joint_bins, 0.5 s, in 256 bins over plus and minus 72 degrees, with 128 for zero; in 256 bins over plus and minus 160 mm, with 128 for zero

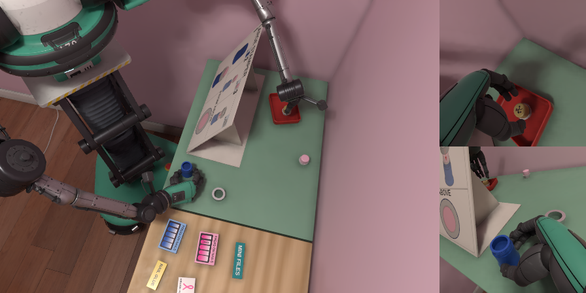R joints 71 6 -137 55 -152 -40 -72, 371 104 19, -62 51 -60, 63 77 0, 31, tips 15 23 124, 24 69 125, 6 69 125, -10 43 56, -22 41 51. L joints 79 62 -116 74 66 -79 137, 402 538 62, -3 -2 -100, 41 -91 1, 41, tips 15 -19 124, 24 -75 125, 6 -75 125, -10 -40 65, -21 -39 59. Torso joints 358. Base. Camera 723 -54 939, -35 29 -89, 62 79 2

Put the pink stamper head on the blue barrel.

128 128 128 128 128 128 128 42 127 128 128 128 128 128 128 127 127 128 128 128 128 128 128 127 108 132 112 121 137 119 112 128 128 128 128 128 128 128 128 128 128 128 128 128 128 128 128 128 128 128
